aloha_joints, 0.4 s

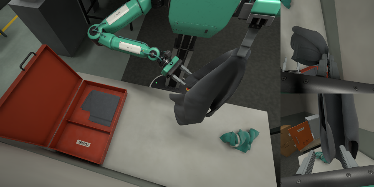R joints 61 50 -80 132 23 -22 -133, 485 3 1318, 42 89 -20, 90 -43 0, 60. L joints 126 29 -84 98 96 -99 139, 571 93 1626, 50 1 -87, 81 -34 47, 4. Torso joints 915. Base. Camera 918 -101 1944, -43 -15 -89, -26 97 -4
[2.194, 0.508, -1.460, 1.706, 1.674, -1.721, 2.429, 0.04, 1.072, 0.866, -1.390, 2.310, 0.401, -0.379, -2.326, 0.54, 0.915, 0.000, 0.000, 0.000]

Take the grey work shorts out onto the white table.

[2.195, 0.508, -1.459, 1.706, 1.675, -1.721, 2.431, 0.00, 1.066, 0.845, -1.387, 2.298, 0.391, -0.391, -2.322, 0.54, 0.915, 0.000, 0.000, 0.001]
